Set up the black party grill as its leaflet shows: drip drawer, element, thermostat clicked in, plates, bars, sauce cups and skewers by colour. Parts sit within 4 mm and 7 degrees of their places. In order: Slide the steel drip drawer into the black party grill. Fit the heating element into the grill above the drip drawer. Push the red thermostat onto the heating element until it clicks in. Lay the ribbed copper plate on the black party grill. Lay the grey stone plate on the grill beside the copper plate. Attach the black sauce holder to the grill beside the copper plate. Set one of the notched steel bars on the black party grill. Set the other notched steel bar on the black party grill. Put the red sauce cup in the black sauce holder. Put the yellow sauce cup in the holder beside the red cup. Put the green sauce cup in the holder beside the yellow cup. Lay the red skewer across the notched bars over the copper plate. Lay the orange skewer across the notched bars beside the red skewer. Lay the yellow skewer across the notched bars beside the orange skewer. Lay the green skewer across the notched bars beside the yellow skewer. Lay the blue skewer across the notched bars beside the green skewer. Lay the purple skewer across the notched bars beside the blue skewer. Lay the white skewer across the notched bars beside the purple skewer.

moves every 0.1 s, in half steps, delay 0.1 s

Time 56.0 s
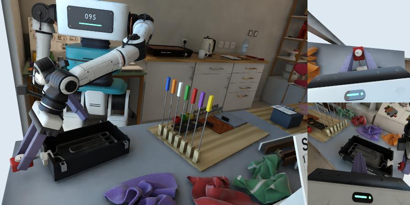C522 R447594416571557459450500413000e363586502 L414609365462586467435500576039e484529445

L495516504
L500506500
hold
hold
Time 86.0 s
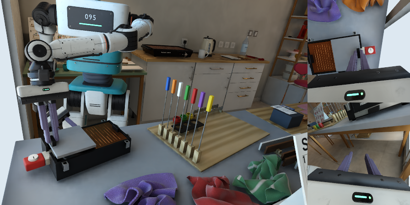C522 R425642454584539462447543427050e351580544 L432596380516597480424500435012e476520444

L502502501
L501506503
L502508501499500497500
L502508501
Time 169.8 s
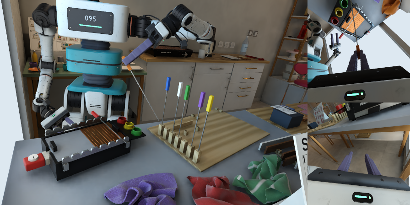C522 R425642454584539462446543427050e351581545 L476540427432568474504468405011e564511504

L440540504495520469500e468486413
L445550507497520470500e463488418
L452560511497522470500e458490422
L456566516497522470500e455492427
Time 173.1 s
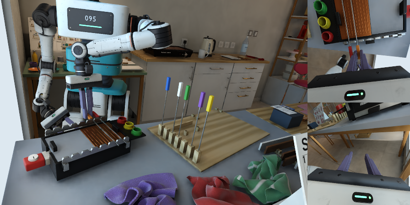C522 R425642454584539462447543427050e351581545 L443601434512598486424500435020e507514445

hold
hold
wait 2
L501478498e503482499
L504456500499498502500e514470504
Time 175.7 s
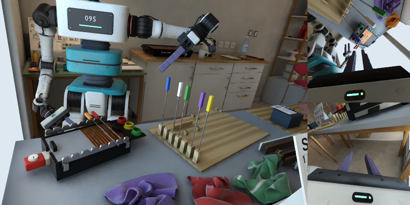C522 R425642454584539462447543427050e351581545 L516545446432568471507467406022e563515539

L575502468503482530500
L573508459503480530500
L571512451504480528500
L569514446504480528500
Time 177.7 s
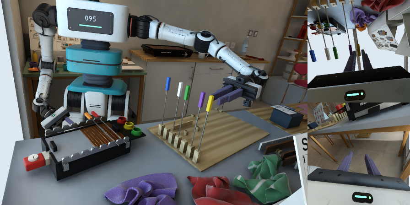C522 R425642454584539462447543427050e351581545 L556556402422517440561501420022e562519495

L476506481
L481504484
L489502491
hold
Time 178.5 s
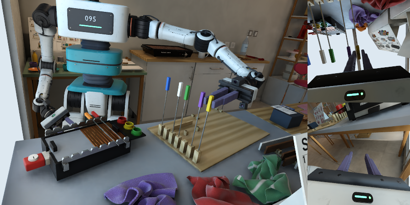C522 R425642454584539462447543427050e351582545 L551557398422517440561501421022e561518494

hold
hold
hold
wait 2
L500480500
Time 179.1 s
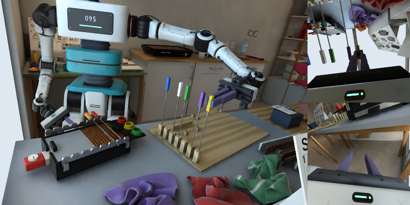C522 R425642454584539462447543427050e351582545 L551557398422517440561501420011e561518494

L500458500
L499444502
L500440500
L498438499
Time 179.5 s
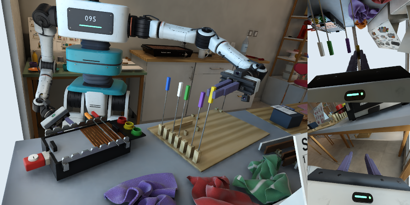C522 R425642454584539462447543427050e351582545 L551546398422518440561501421011e563514498

L491438499497502498500
L470442499493504489500
L449450500488508481500
L432468509486510473500
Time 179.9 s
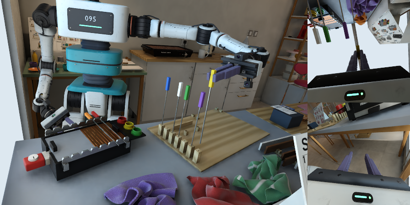C522 R425642454584539462447543427050e351582545 L546535398421520441559494419011e564511502

L425488516485512470500
L426504523488514470500
L426516531492514470500
L426522538493514468500
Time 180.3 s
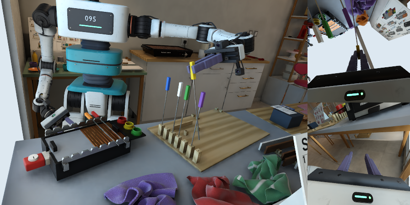C522 R425642454584539462447543427050e351582545 L528534403423535447546472415011e566510513

L428528543496516467500
L430532544498518468500
L430536544498518468500
L430538544498516468500
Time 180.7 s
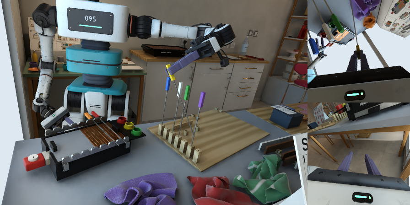C522 R425642454584539462447543427050e351582545 L512541413428552455526460412011e566511518

L430540544499516469500
L432542541499518469500
L434542537500518468500
L432542536500518468500
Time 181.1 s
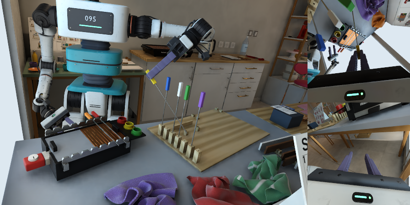C522 R425642454584539462446543427050e351582545 L497550422438569463504456410011e566511516

L431542534502518469500e495480457
L434544529502518469500e491468444
L436544525501518470500e485466431
L437542521501518470500
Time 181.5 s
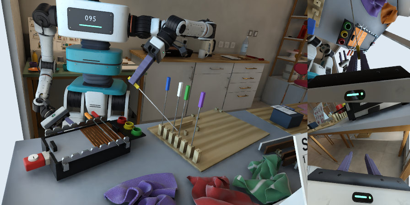C522 R425642454584539462446543427050e351581545 L482560428452583471481458411011e564505504

L436542518502520469500
L435544515502520469500
L434544510501518470500
L436544506501518470500
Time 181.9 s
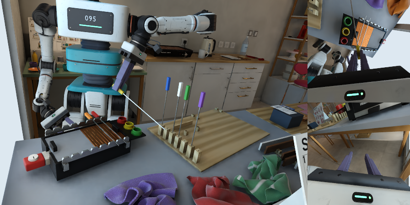C522 R425642454584539462446543427050e351581545 L467569431469593478459467415011e554496481

L438544503503520472500e407464394
L437544500503520472500
L437544497501520470500
L435548496501522470500
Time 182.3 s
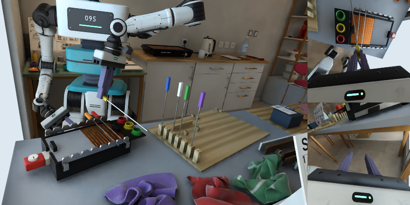C522 R425642454584539462446543427050e351581545 L454580431489598484441480422011e531491458

L437550493502522473500
L440554492501520475500
L447556492501518475500
L462548494500514484500
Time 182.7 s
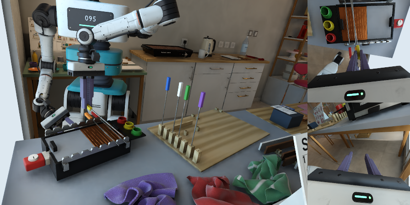C522 R425642454584539462446543427050e351581545 L441592430507599486427496432011e504495446

L477536496500508493500
L492520498
hold
L500498500500500500500
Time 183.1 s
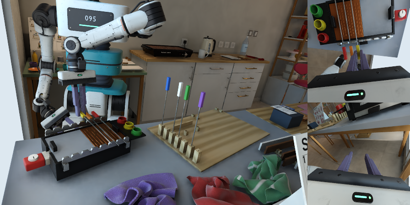C522 R425642454584539462446543427050e351581545 L437597429510598486424498435011e498498444

L500498500
L500500500
L500504500
L502508501501502498500
L500510500
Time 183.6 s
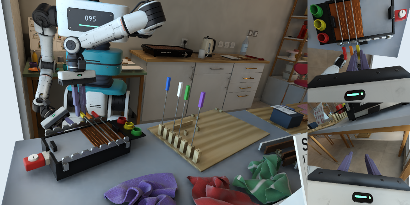C522 R425642454584539462447543427050e351581545 L437597429511598486424499435011e498498444

L500512500
L500512500
L500510500
L499510502
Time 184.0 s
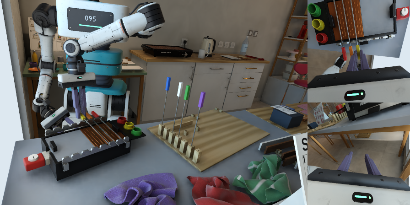C522 R425642454584539462447543427050e351581545 L438599429511598486424500435011e497500444

L499510502500500500510
L500506500500500500508
hold
hold
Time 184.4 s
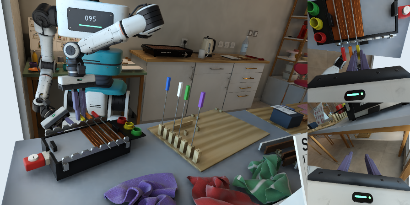C522 R425642454584539462447543427050e351581545 L437601429511598486424500435011e497501443

hold
hold
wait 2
L500480500e502478504
L504458498499498502500e512468507
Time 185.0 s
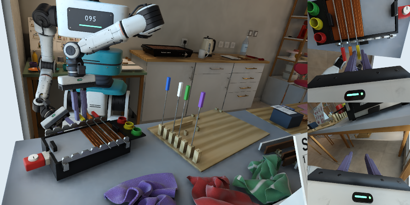C522 R425642454584539462447543427050e351581545 L438601429511598486424500435019e497501443

L518444492501494510500
L537442485503488518500
L551446477504484525500
L556450475506482529500
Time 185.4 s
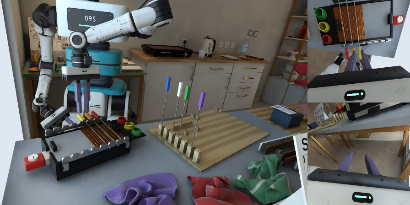C522 R425642454584539462447543427050e351582545 L443589427502599488429493430019e514494449

L558454476505482531500
L560458477505482531500
L562460478506482529500
L562460478506480529503
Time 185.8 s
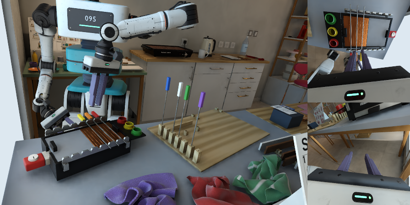C522 R425642454584539462447543427050e351582545 L456578421480597490442480421019e538496462

L563462479506480529500
L562462481505482531500
L564460482505482531500
L566460483506480529500
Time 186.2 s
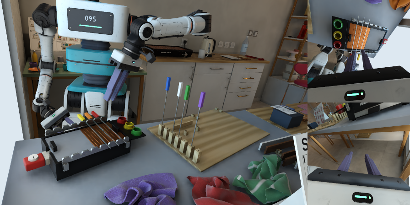C522 R425642454584539462447543427050e351582545 L470570417459590489460472413022e553502478

L566460486504480528500
L567460489504482528500
L569460494506482529500
L571460498505480531500
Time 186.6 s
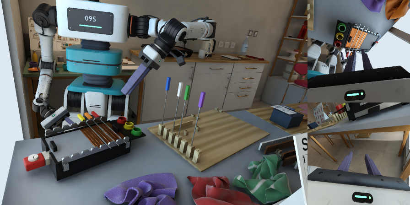C522 R425642454584539462447543427050e351582545 L485560414441580485481468407022e561507493

L573458502505480531500
L576458505506482529500
L577458511504482528500
L579460516503480530500
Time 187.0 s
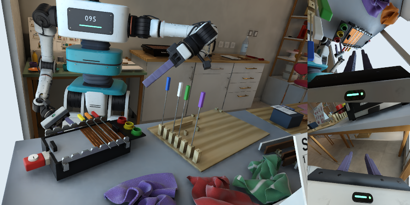C522 R425642454584539462447543427050e351582545 L502551415427565478502470405022e565510506

L582462523503480530500
L582464526503480530500
L582472530505480531500
L583478533506480529500
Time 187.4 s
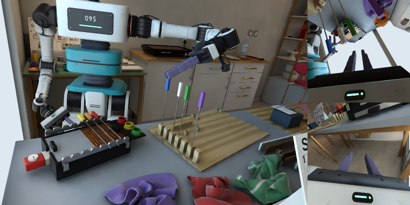C522 R425642454584539462447543427050e351582545 L521542420418547467524475406022e566512519

L580490533504480528500
L574504532504478528500
Re501500498 L565522527505478526500e496512537
L556538519506476525500
